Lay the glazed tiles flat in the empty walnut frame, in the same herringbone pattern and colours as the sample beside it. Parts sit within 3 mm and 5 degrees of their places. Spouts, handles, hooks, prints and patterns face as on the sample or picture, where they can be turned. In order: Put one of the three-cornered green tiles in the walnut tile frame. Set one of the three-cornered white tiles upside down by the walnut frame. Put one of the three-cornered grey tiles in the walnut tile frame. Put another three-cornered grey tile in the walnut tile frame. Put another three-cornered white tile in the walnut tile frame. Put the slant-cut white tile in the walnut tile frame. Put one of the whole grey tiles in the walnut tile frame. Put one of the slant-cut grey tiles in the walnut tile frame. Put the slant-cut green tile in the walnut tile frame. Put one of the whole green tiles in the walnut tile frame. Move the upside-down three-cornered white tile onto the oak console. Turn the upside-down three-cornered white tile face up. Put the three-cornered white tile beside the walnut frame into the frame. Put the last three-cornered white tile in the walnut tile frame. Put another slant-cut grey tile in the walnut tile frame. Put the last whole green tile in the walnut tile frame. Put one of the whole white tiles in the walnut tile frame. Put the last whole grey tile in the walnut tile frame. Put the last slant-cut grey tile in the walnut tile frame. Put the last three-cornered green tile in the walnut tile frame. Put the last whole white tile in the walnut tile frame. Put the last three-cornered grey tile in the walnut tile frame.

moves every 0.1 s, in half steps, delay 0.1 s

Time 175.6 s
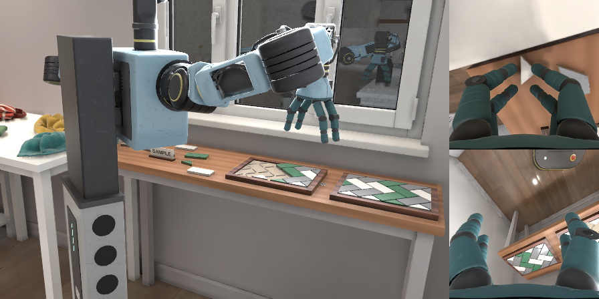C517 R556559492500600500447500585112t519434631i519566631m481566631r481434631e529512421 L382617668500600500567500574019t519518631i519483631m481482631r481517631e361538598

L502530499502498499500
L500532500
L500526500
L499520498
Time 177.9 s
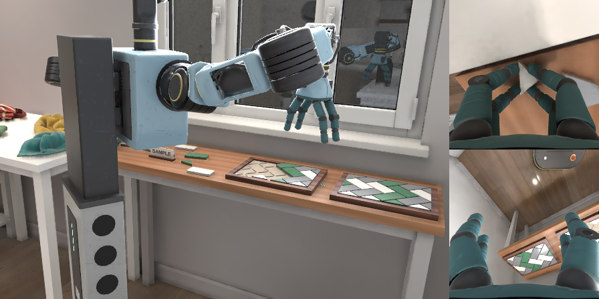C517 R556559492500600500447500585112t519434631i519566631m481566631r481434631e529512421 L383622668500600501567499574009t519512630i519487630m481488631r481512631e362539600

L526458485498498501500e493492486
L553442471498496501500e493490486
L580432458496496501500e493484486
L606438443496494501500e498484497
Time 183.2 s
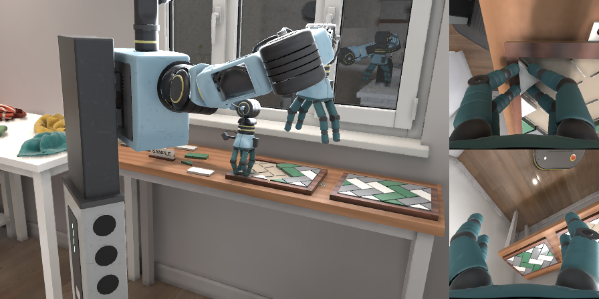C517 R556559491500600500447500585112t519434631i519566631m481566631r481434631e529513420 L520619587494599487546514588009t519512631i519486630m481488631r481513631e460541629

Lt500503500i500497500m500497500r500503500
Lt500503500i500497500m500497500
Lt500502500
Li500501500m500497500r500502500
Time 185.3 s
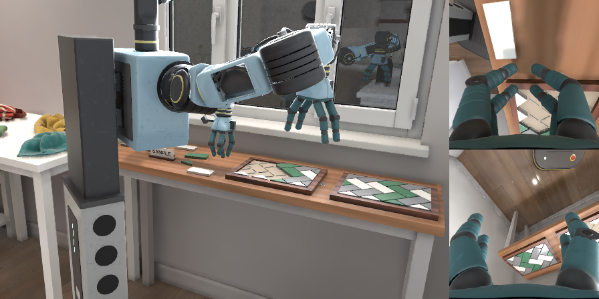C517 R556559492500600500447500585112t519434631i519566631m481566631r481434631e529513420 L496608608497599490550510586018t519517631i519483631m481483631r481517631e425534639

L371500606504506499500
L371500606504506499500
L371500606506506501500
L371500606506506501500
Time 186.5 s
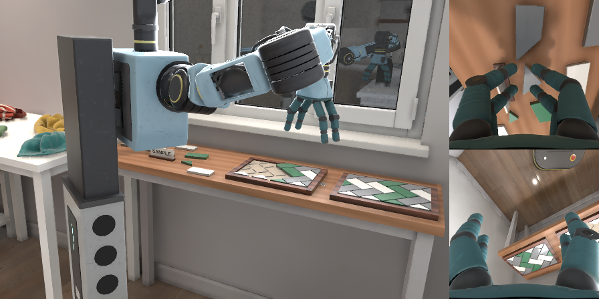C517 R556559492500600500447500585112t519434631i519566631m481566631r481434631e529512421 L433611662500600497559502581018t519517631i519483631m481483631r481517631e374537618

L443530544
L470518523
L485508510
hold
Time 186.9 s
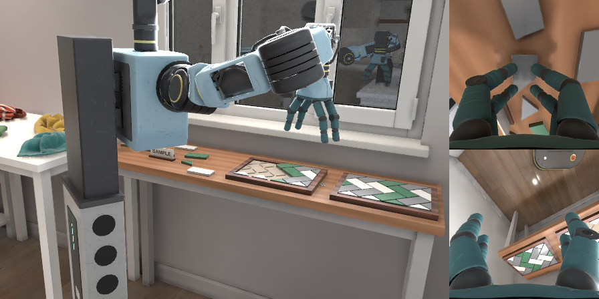C517 R556559492500600500447500585112t519434631i519566631m481566631r481434631e529512421 L423616670500600499560501580018t519517631i519483631m481483631r481517631e374537617

hold
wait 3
L501498497
hold
L501500497
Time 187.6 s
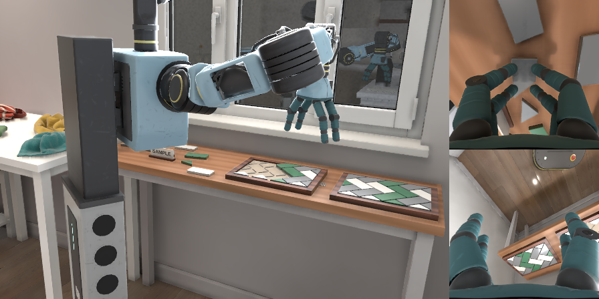C517 R556559492500600500447500585112t519434631i519566631m481566631r481434631e529512421 L423616670500600500560500580018t519517631i519483631m481483631r481517631e374537617

hold
hold
hold
L499510498502502499500t500506500i500494500m500494500r500506500
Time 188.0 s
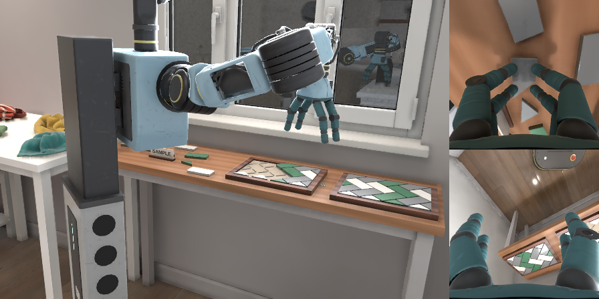C517 R556559492500600500447500585112t519434631i519566631m481566631r481434631e529512421 L423616670500600500560500580018t519517631i519483631m481483631r481517631e374537617

L499520498t500518500i500482500m500483500r500518500
L499530498
L499530498t500511500i500488500
L500526500
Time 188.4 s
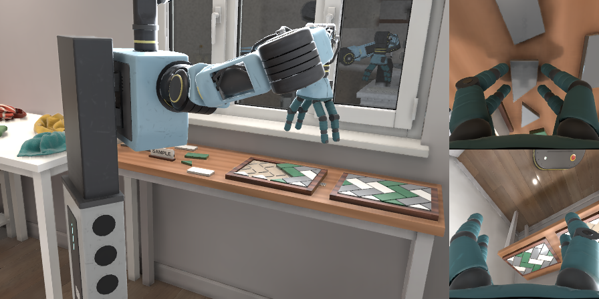C517 R556559492500600500447500585112t519434631i519566631m481566631r481434631e529512421 L423621670500600500560500580050t519534631i519467631m481468632r481533631e375536618

L499518498
hold
hold
L499500498
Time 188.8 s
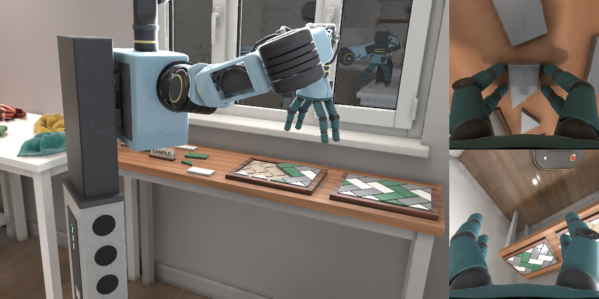C517 R556559492500600500447500585112t519434631i519566631m481566631r481434631e529512421 L423623670500600500560500580053t519535631i519465631m481466631r481535631e375536619

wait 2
Lt500490500i500510500m500505500r500489500
hold
Lt500495500i500505500m500505500r500495500
Li500501500m500506500
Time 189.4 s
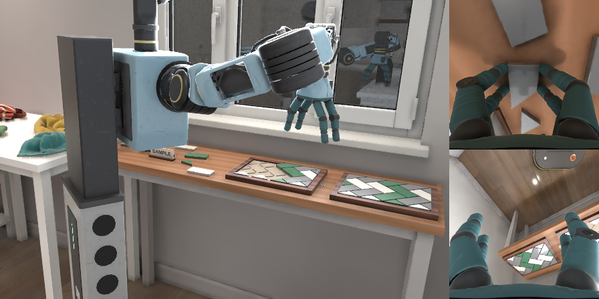C517 R556559492500600500447500585112t519434631i519566631m481566631r481434631e529512421 L423623670500600500560500580041t519528631i519470632m481469631r481528631e376536619

Lt500497499i500505499m500503499r500496499
Lt500493499i500510498m500507499r500489498
Lt500490498i500515496m500512497r500484496
Lt500490498i500516496m500513497
Lm500514497
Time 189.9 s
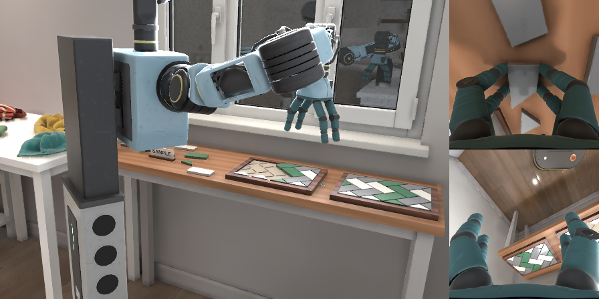C517 R556559492500600500447500585112t519434631i519566631m481566631r481434631e529512421 L423623670500600500561500580039t519527631i519471631m481471631r481526631e376536619

hold
Li500515496
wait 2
L499492498
L501482497
L510470493500496500500e492504491
L525460488499490498500
L555458475497482499500
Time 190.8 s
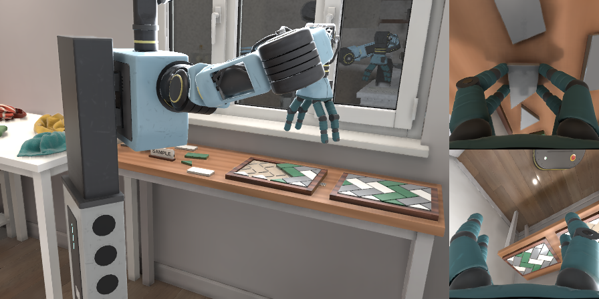C517 R556559492500600500447500585112t519434631i519566631m481566631r481434631e529512421 L425619669500600500559499581039t519527631i519471631m481471631r481526631e375537618

L584462463497476499500
L610470452497472499500
L627478446497472499500
L638488441497470499500
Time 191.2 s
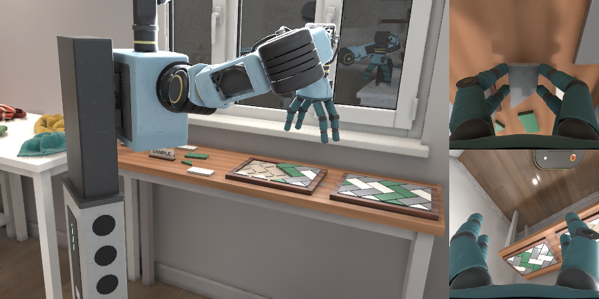C517 R556559492500600500447500585112t519434631i519566631m481566631r481434631e529512421 L442614662500600499546501589039t519527631i519471631m481471631r481526631e380536623

L640494439497470499500
L642496438496470498500
L640498439496470498500e603494553
L640498439496470498500e617492549
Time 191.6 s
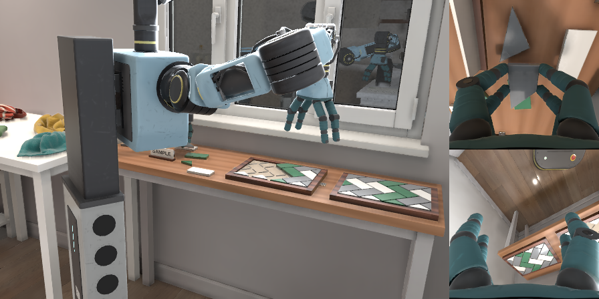C517 R556559492500600500447500585112t519434631i519566631m481566631r481434631e529512421 L467613652501600497529502596039t519527631i519471631m481471631r481526631e396536633

L641498441497470499500e626488540
L641498441497470499500e631490530
L641498441497470499500
L640498439497470499500
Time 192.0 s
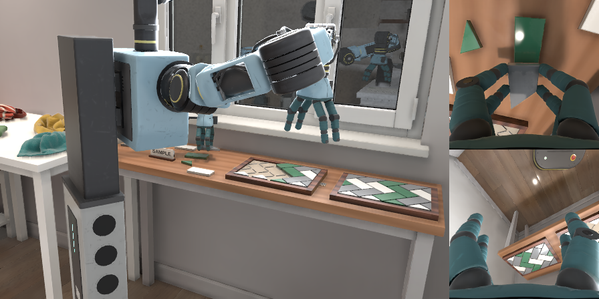C517 R556559492500600500447500585112t519434631i519566631m481566631r481434631e529512421 L491614642500600496511504599039t519527631i519471631m481471631r481526631e418534639

L640498439499470498500
L641498441499470498500
L641498441498470497500
L641496441496470498500
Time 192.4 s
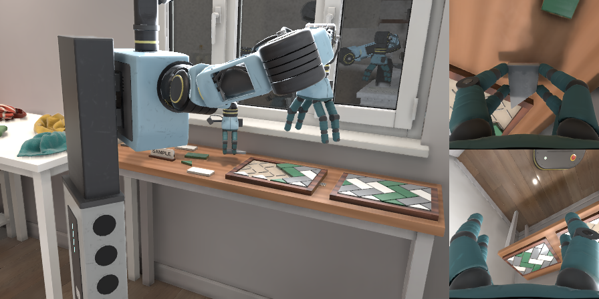C517 R556559492500600500447500585112t519434631i519566631m481566631r481434631e529513421 L516614632501600495494505600039t519527631i519471631m481471631r481526631e442535637

L638496441496470498500
L628496447497470499500
L613496453499470498500
L585494465499476498500
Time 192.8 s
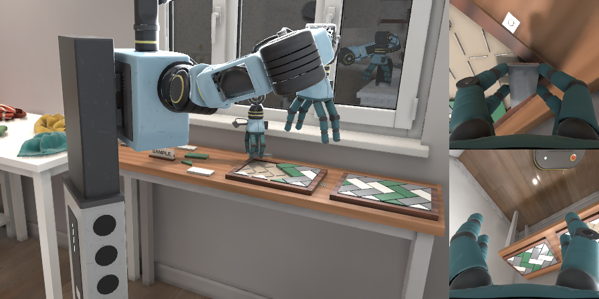C517 R557559492500600500447500585112t519434631i519566631m481566631r481434631e529513421 L539613622501600493476507597039t519527631i519471631m481471631r481526631e464538626

L555494478499482498500
L527496489
hold
L501498502501498497500
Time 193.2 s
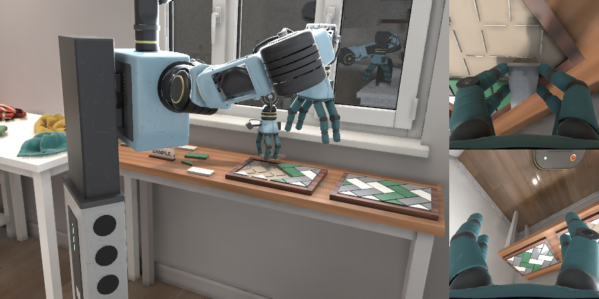C517 R556559491500600500447500585112t519434631i519566631m481566631r481434631e529513420 L546613618502600492468508595039t519527631i519471631m481471631r481526631e470539621

hold
hold
L498508501
L498516501
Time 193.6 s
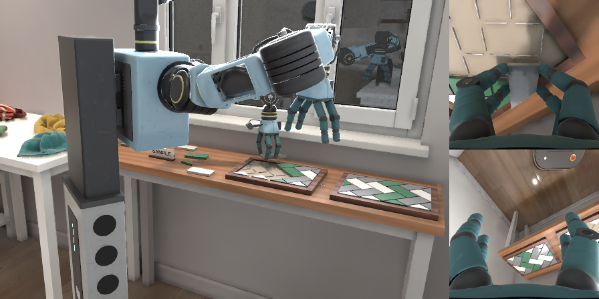C517 R556559491500600500447500585112t519434631i519566631m481566631r481434631e529513420 L546613619503600492468508594039t519527631i519471631m481471631r481526631e470539621

L497522502500498500500
L497522502
L496518501
L497514499
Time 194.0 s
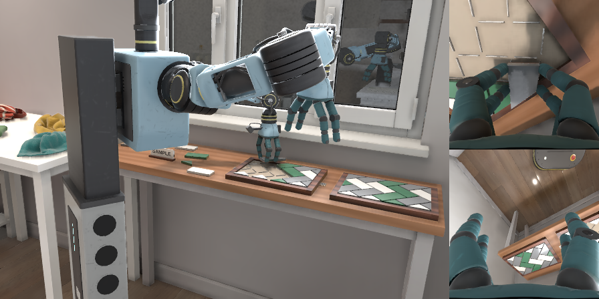C517 R556559491500600500447500585112t519434631i519566631m481566631r481434631e529513420 L546617619502600492467508594039t519527631i519471631m481471631r481526631e471541620

hold
L497502499
hold
hold
hold
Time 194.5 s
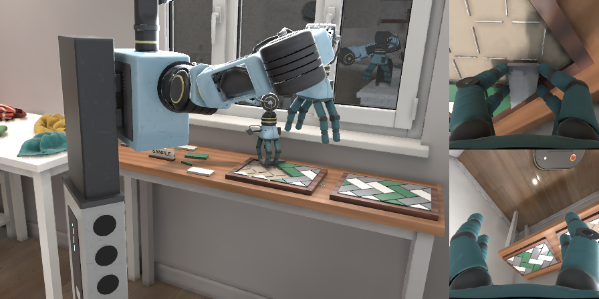C517 R556559491500600500447500585112t519434631i519566631m481566631r481434631e529513420 L546618619502600492467508594039t519527631i519471631m481471631r481526631e471542620

hold
L497498502
hold
hold
L496498501
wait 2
Lt500493499i500511498m500510498r500489498
Lt500498499i500504499m500503499r500496499
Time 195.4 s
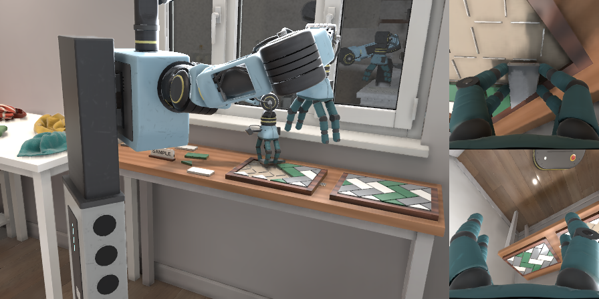C517 R556559491500600500447500585112t519434631i519566631m481566631r481434631e529513420 L546618619502600492467508594040t519527631i519471631m481470631r481527631e471542620

Lt500501500i500499500m500499500r500501500
Lt500503500i500497500m500497500r500503500
Lt500505500i500495500m500495500r500505500
hold
Lt500503500i500498500m500499500r500504500
